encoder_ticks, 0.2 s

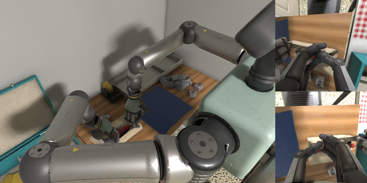R joints 94 5 -105 89 -65 16 86, 445 93 92, -20 20 -96, 1 98 20, 0, tips 0 -6 142, 23 4 145, 0 11 147, -23 5 145. L joints 98 55 -111 107 -68 20 50, 447 235 94, -21 -31 -93, 0 95 -32, 0, tips 0 -6 139, 23 5 141, 0 -17 149, -23 6 141. Torso joints 711. Base. Camera -5 495 886, 53 -50 -69, -70 -71 -3
3115,2105,858,3064,1309,2234,3024,0,0,-6,142,23,4,145,0,11,147,-23,5,145,3161,2677,782,3271,1279,2279,2621,0,0,-6,139,23,5,141,0,-17,149,-23,6,141,711,0,0,2048

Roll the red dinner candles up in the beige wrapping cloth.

3116,2102,857,3056,1308,2239,3019,0,0,-1,140,23,4,145,0,3,144,-23,5,145,3162,2669,782,3260,1273,2285,2616,0,0,-18,131,23,5,141,0,7,140,-23,6,141,711,0,0,2048
